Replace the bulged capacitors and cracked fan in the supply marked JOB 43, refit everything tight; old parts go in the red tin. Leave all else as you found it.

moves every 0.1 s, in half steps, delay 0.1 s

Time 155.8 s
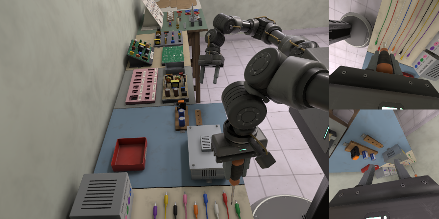C537 R530653493478569431589485457056e604620558 L528628348500600500401500486029e563545296

R485488421501482502500e431506484
R488486426504482502500e431494484
R491486429506482503500e433484483
R494484434508484502500e439472482
R496484440510484501500e440466477
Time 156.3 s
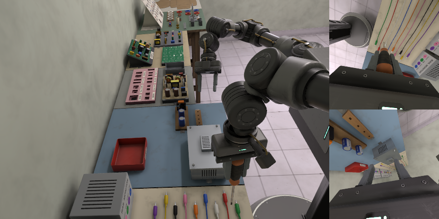C537 R528650473488572431595488472056e587617554 L528628348500600500401500486029e563545296

R498484448513486502500e445460476
R502486455514486504500e452460477
R503486461515488505500e458458476
R503488468516490504500e461454476
R504488475516492504500e468452477
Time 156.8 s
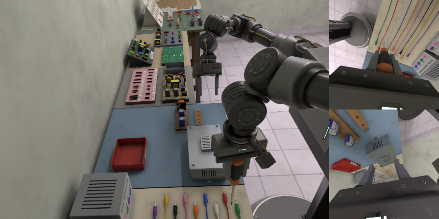C537 R528646462493580440598494482056e574606547 L528627348500600500401500486029e563545296

R502488480516492504500e473450476
R503490485515494503500e478450478
R502492487515496503500e479458480
R502492492514496504500e485462481
R501492495512496505500e491464484
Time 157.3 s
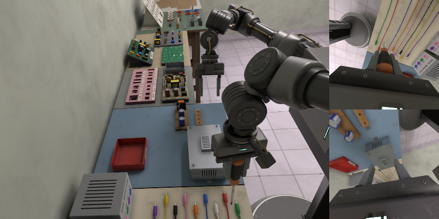C537 R528644458494587451599499486056e569596543 L528628347500600500401500486029e563545296

R501494497511498503500e495464487
R502494499508500502500
R502496499506500503500
R500498500505498501500
R500498500e499486494
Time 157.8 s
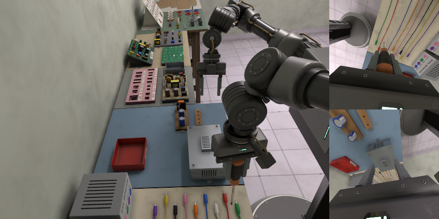C537 R529643458492590458599503488056e567589540 L528628347500600500401500486029e563545296

R500498500
hold
hold
hold
R491500496509500499465
R480502489518498499500e463462456
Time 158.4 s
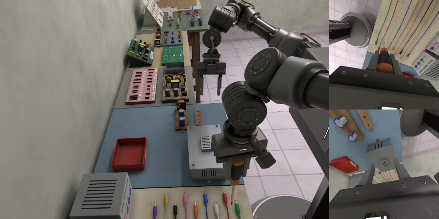C537 R528643458492591459599503488056e566586538 L528628348500600500401500486029e563545296

R462502478534494494500e439424413
R447506473546492492500e425402370
R440514468549490493500e429406347
R443528468543492494500e442428351
R455546478529496497500e455466390
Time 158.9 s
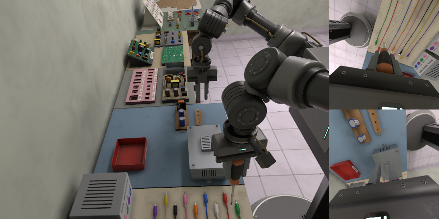C537 R517645451499600491600501495021e550566506 L528628347500600500401500486029e563545296

R465564483513498499500e460508435
R471578486e461536465
R473578485501500502500
R479564487
R487544489
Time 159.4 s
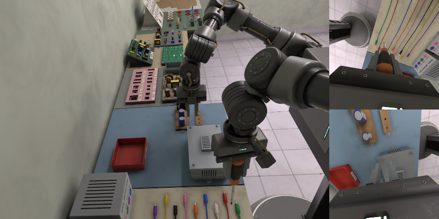C537 R508663447500600501600500497021e540573494 L528628348500600499401500486029e563545296

R494522494
R499508498
hold
hold
hold
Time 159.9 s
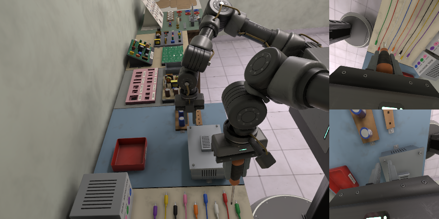C537 R507667446500600501600500497021e539575494 L528628348500600500401500486029e563545296

hold
hold
R500508500
R499516498
R499524498499500498500
R499526498
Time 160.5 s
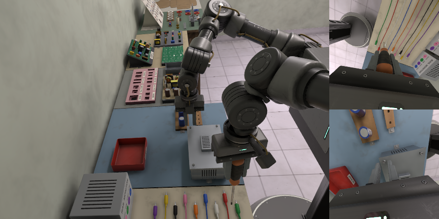C537 R506670445500600500600500497021e538577493 L528628347500600500401500486029e563545296

R500524500
R501518502
R501510502
hold
R500500500
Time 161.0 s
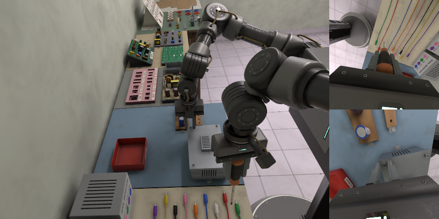C537 R506674445500600500600500497021e536580493 L528628347500600500401500486029e563545296

hold
R500500500500498500480
hold
hold
hold
hold
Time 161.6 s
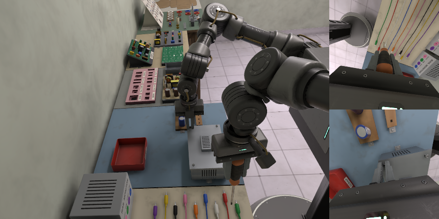C537 R506674445500600500600500498008e536580493 L528628347500600500401500486029e563545296

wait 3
R500494500
R500486500
R500478500
R503476505
R518478536
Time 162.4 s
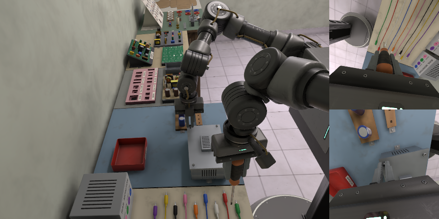C537 R506670446500600500600500498008e538578494 L528628347500600500401500486029e563545296

R534486568e536484567
R544500588e543492584
R544516588e540506581
R534538571
R524556551
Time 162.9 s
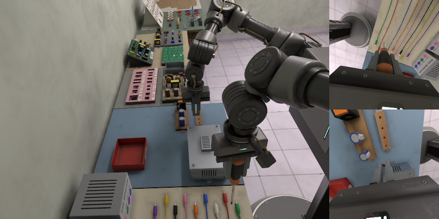C537 R516672465500600500600500498008e546578513 L528627348500600500401500486029e563545296

R516554532
R509540520
R506522510
hold
hold
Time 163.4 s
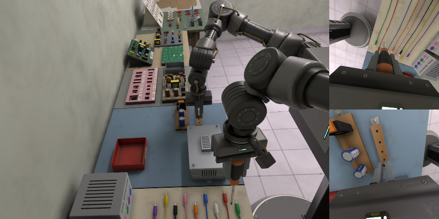C537 R518681470500600500600500498008e547584517 L528627348500600500401500486029e563545296

hold
hold
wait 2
R500508500
R499518498
R502528499
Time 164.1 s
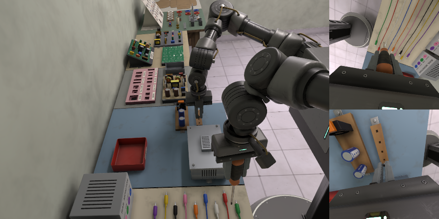C537 R518682470500600500600500498008e546585517 L528628347500600500401500486029e563545296

R502530499
R503530501498502501500
R500524500
R500514500
R500504500
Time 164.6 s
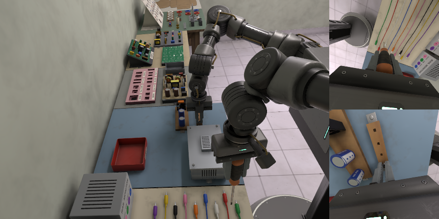C537 R518689470500600499600500497008e545590517 L528628348500600500401500486029e563545296

hold
hold
R500500500500500500512
hold
hold
hold
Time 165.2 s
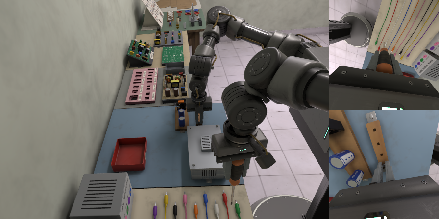C537 R518689470500600499600500497020e545590517 L528628348500600500401500486029e563545296

hold
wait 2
R500496500
R500492500e501488495
R500486500
R502480499
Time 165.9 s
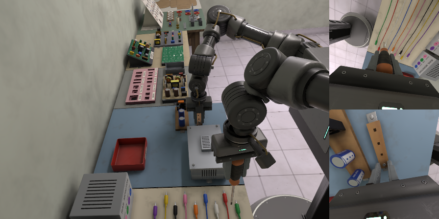C537 R518688470500600499600500497020e545588517 L528628348500600500401500486029e563545296

R503476498
R505468493
R506450487
R512434481
R516430472
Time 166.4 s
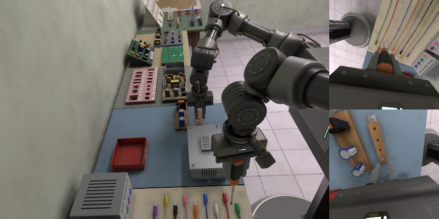C537 R520677468500600499600500497020e548582516 L528628348500600500401500486029e563545296

R524440461
R534462443e494462462
R547482425
R551498416
R548508419
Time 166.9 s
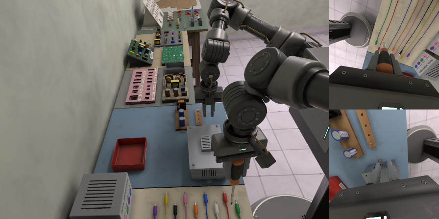C537 R530668452499600500600501497020e545573506 L528628348500600500401500486029e563545296

R532518447
R515524478
R502524496
R501520502
hold
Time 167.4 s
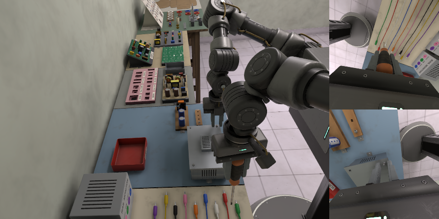C537 R534674445500600499600500497020e540576500 L528628348500600500401500486029e563545296

hold
R500500500
hold
R500500500500500500480
R500500500
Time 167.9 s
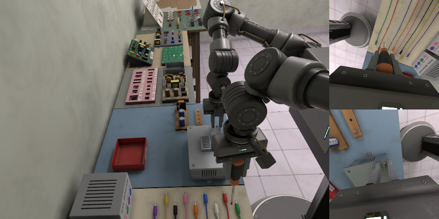C537 R534674445500600499600500497020e540577500 L528628348500600500401500486029e563545296

hold
hold
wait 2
R500494500
R500486500
R500478500
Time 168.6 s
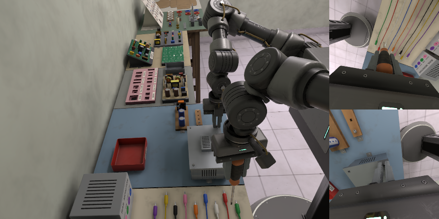C537 R534673445500600499600500497008e541576500 L528628348500600500401500486029e563545296

R499476505
R485478534e523484528
R471484565e533492553
R458492588e537504569
R456500599
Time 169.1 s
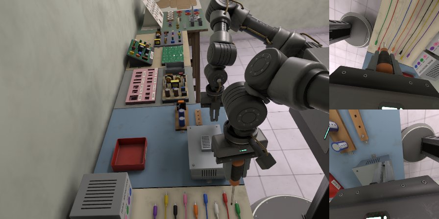C537 R530668453500600499600500497008e547574510 L528628347500600500401500486029e563545296

R459512593
R464524578
R471542558
R478554542
R488550528
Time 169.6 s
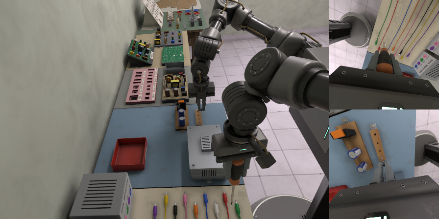C537 R520675474500600499600500497008e551582521 L528628347500600500401500486029e563545296

R492538518
R495518507e497506499
hold
hold
hold
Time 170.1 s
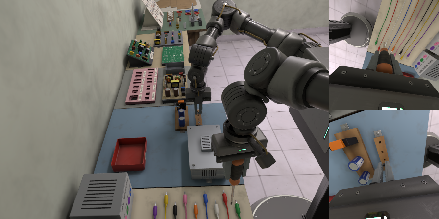C537 R518681477500600500600500497008e551585522 L528628347500600500401500486029e563545296

R502510499
R502520499
R502528499
R500528500
R500528500
